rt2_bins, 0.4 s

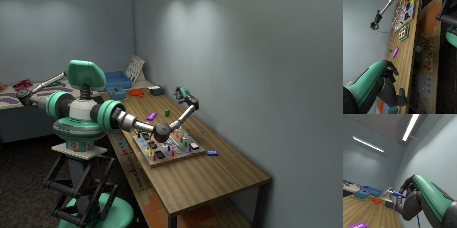R 577 -408 1064, 44 78 -44, 44 25 87, 1, tips 18 35 106, 19 56 108, 7 45 63, -10 43 55, -22 42 50. L 433 293 1005, 41 5 -91, -11 99 1, 25, tips 16 -20 106, 16 -75 108, 7 -44 74, -10 -40 66, -21 -39 59. Base. Camera -1001 -1046 1667, 84 36 -41, 39 -92 0

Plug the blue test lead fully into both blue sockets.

0 124 139 152 140 108 147 255 127 124 130 126 131 130 128 128 127 128 128 128 128 128 128 128 128 128 128 128 128 189 128 128 128 128 128 128 128 128 128 128 128 128 128 128 128 128 128 128
